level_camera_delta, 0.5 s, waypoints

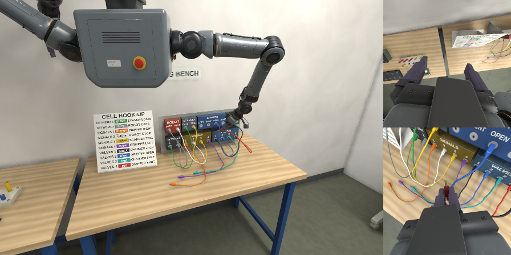R 201 484 1158, -51 81 30, 51 0 86, 13. L -681 30 1105, 2 99 10, 100 -2 0, 94. Base. Camera 714, 0 38 93, 100 0 0

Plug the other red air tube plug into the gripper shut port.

R534476587501543502487 L500500500 B500500500
